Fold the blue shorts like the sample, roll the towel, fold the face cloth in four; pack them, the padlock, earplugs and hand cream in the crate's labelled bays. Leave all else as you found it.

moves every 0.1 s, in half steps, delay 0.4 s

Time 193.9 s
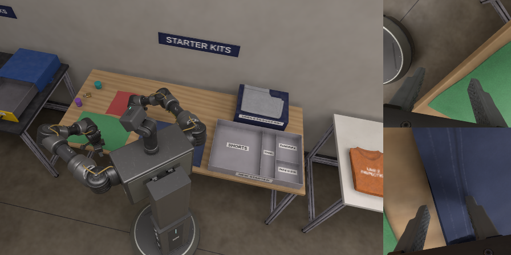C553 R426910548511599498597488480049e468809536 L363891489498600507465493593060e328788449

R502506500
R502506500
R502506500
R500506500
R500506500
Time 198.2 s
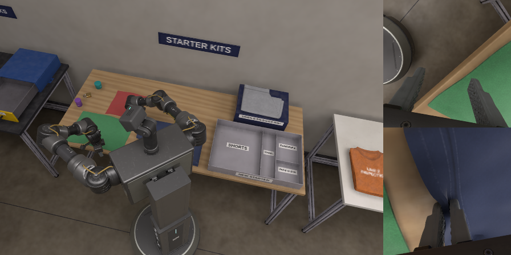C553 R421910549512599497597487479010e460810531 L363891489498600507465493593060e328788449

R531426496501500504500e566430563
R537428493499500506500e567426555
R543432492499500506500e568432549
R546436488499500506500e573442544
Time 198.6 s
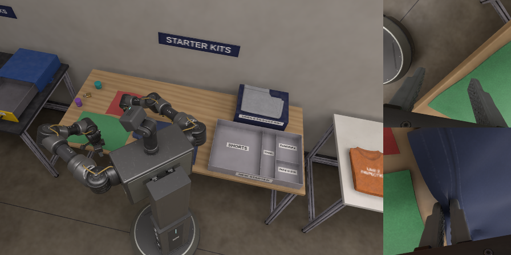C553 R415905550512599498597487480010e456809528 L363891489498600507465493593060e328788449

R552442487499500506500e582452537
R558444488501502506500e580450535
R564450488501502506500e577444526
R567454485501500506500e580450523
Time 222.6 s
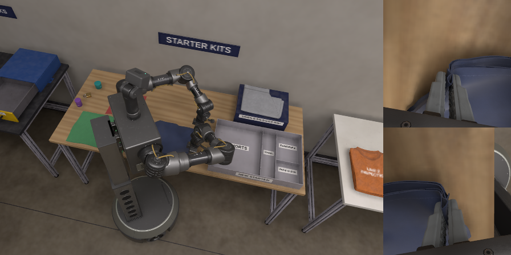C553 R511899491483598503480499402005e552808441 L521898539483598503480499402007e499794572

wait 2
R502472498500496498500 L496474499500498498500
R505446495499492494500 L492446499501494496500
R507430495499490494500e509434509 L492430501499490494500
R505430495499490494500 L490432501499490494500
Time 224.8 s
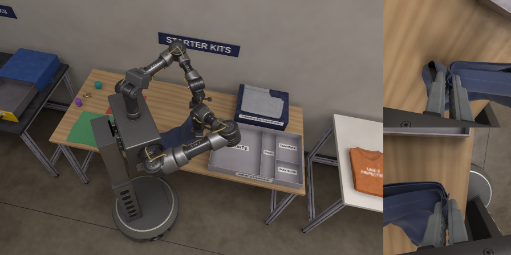C553 R520847486499600501507501400005e550754437 L517848537499600500506500400007e485754583

R523434495501488494500 L501434490501488492500e470436484
R523436495501488494500 L503434492501488494500e472448486
R523436497501488492500 L503434492501488494500
R523434497501490492500e469448476 L503432494501488494500
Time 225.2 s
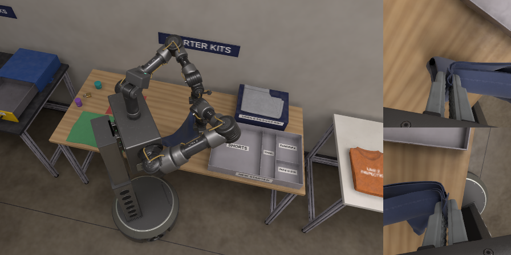C553 R525833485504600501515500401004e545740432 L517834536504600501514500401007e480743582

R522434499501490492500e459438474 L503434494503490494500
R522432499501490492500e461446475 L503434494503490494500e471450478
R520434499501488492500e467458475 L503432492503488492500e464442471
R521434497501488494500e473466476 L503432492503488492500e463446473
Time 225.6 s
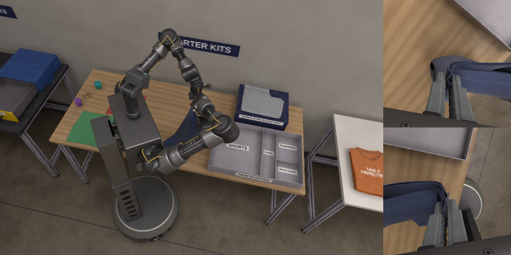C553 R529820484509600502523500403004e540731426 L518821534509600502522500403007e475733579

R522434499503490494500e473468476 L503432492503490494500e467456477
R522434501503490492500e469468478 L503434492503490494500
R520434501501490492500e456458480 L505434495503488492500e469462474
R518438500501490492500e454458484 L503436496503490492500e462456469
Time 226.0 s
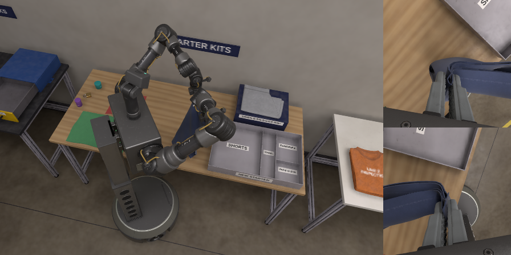C553 R533808484513599504529500404004e534723422 L518809533513599504529500404007e470725576

R510458499e469472490 L501458496501494496500e469466476
R504484501500496498500 L498482498
R502498500 L502498500500498500500
hold
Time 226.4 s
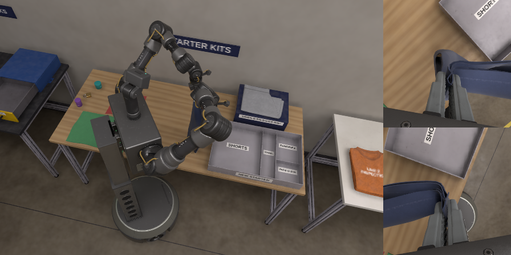C553 R538795484517598507536500407004e527716418 L519795531517598507536501407007e464717571

hold
hold
hold
R494498497
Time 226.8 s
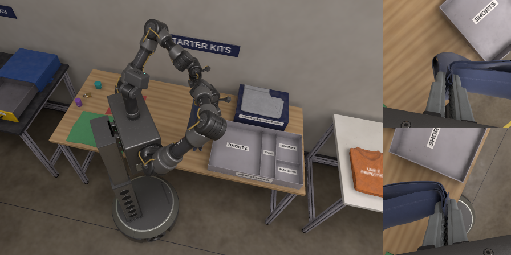C553 R539790484519598508539500408004e523712416 L519790531519598508539500408007e460712567

hold
hold
hold
hold
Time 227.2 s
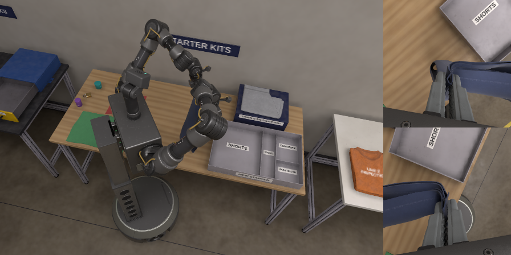C553 R539790484519598508539500408004e523712416 L520790531519598508539500408007e460712567

hold
hold
hold
hold
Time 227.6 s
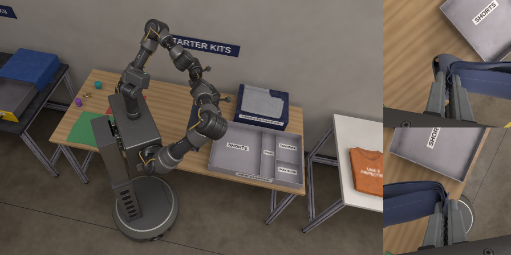C553 R539790484519598508539500408004e523712416 L520790531519598508539500408007e460712567

B499500503
B496500513
B491500527
L494498503 B487500542
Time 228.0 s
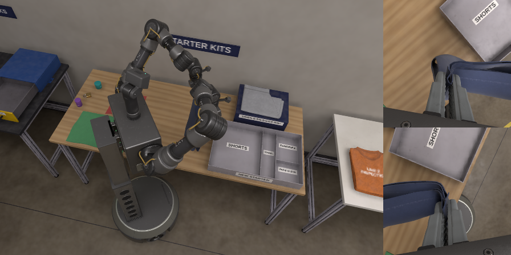C553 R539790484519598508539500408004e523712416 L520790531519598508539500408007e460712567

R492496503 B483499555
B480499565
R496498503 B478499572
B476498577
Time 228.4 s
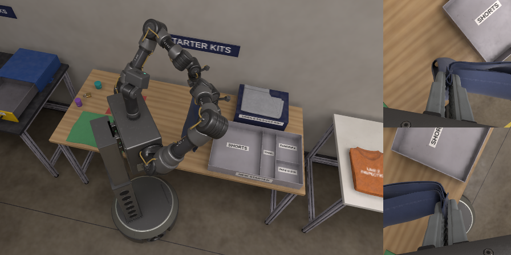C553 R537790488518598509543500410004e523712422 L515790534518598509543500410007e450713568

L498498498 B475498581
R498498498 B475498578
B476498575
B478498571
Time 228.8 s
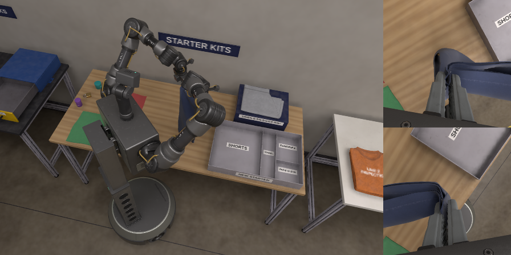C553 R522790506517598512559500420004e522712439 L492790547517598512559500419007e421713568

B480499562
L504500499 B484499551
R504500497 B487499540
B492500527
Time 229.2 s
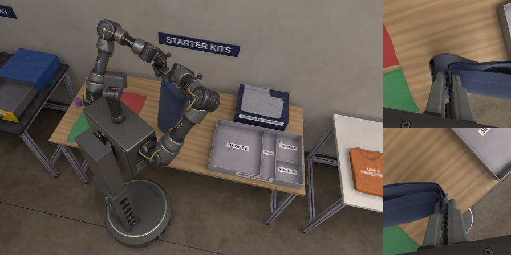C553 R501790522514598515576500435004e516712456 L462790555514598516576500435007e389713560

R504500499 B496500511
R506500499 L506500499
hold
hold
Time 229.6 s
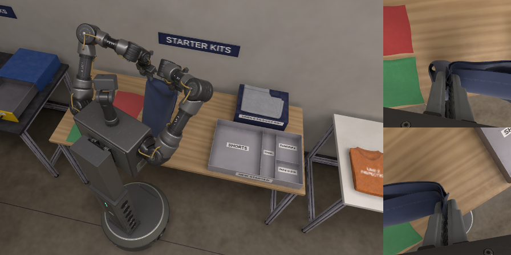C553 R487790529512598517584499445004e512712463 L445790557512598517584500445007e375713554

L498498500
hold
hold
hold
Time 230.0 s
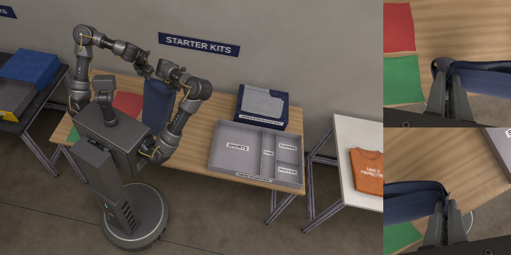C553 R486790529511598517585500447004e512712464 L443790556511598518585500447007e373713552

hold
hold
hold
hold
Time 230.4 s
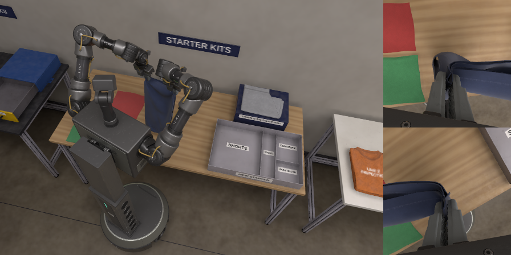C553 R485790529511598517585500447004e512712464 L442790556511598518585500447007e373713552

hold
hold
hold
hold
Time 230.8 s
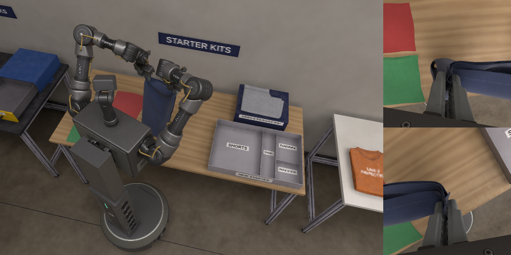C553 R486790529511598517585500447004e512712464 L443790557511598518585500447007e373713552

hold
hold
hold
hold
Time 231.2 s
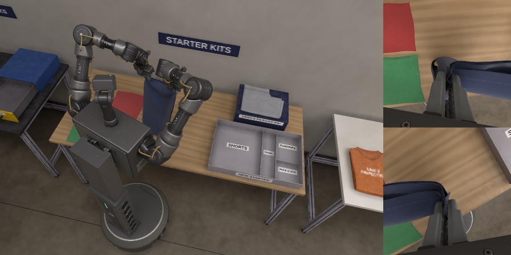C553 R486790529511598517585500447004e512712464 L443790557511598518585500447007e373713552

hold
hold
hold
hold
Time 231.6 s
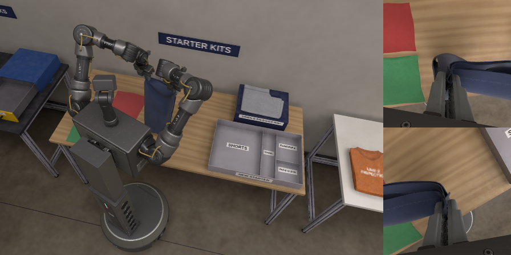C553 R486790529511598517585500447004e512712464 L443790557511598518585500447007e373713552

hold
hold
hold
hold
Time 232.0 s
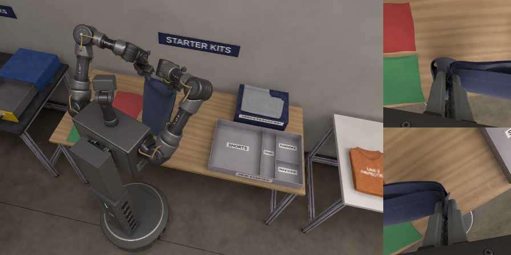C553 R486790529511598517585500447004e512712464 L443790557511598518585500447007e373713552

hold
hold
hold
hold
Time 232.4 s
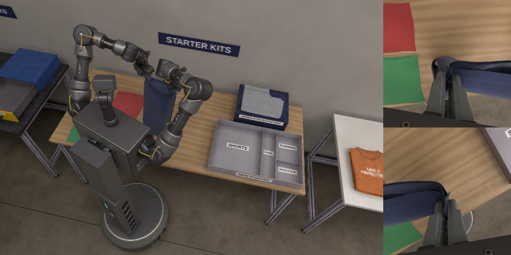C553 R486790529511598517585500447004e512712464 L443790557511598518585500447007e373713552

hold
hold
hold
hold
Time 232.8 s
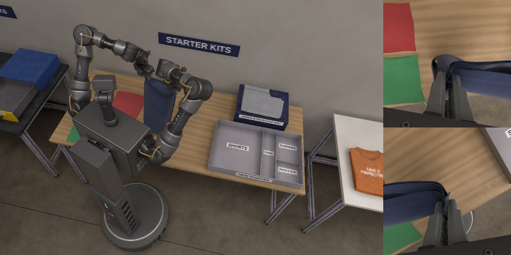C553 R486790529511598517585500447004e512712464 L443790557511598518585500447007e373713552

hold
hold
hold
hold
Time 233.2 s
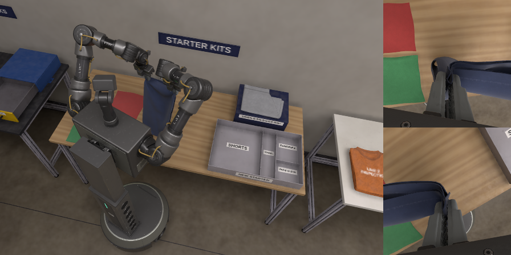C553 R486790529511598517585500447004e512712464 L443790557511598518585500447007e373713552

hold
hold
hold
R482504471498500502500 L480502471498500502500
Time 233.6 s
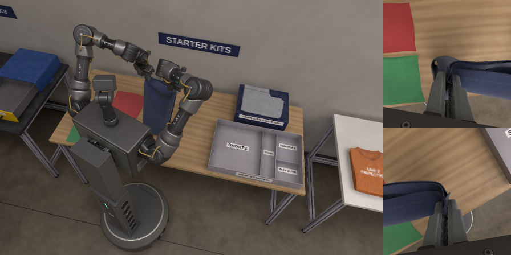C553 R486790529511598517585500447004e512712464 L443790557511598518585500447007e373713552

R465510445496500503500 L463508445496500503500
R467522447 L465518447
R482532471496500501500 L480530469498498502500
R503550506 L503548504
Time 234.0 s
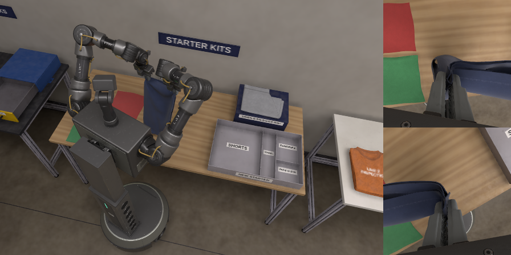C553 R485790529511598517585500447004e512712464 L442790556511598517585500447007e372712552

R524562535 L522562535498500502500
R535568553502500500500e515536542 L535568555500500500500e536536531
R537566555506500497500 L537566557504500497500e536536529
R532558551509498495500 L532558551507500495500e533536527
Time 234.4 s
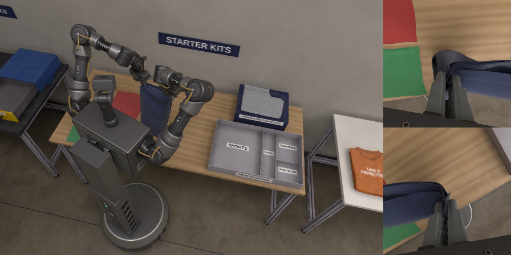C553 R480795520510598515585500447004e514714465 L437795547510598516585500447007e372714555

R528552546509498495500 L528554544509500495500e531536524
R528550546509500493500 L528550546509500495500
R532548549509500493500 L530548548509500495500
R534546549509500495500 L532546551509500493500
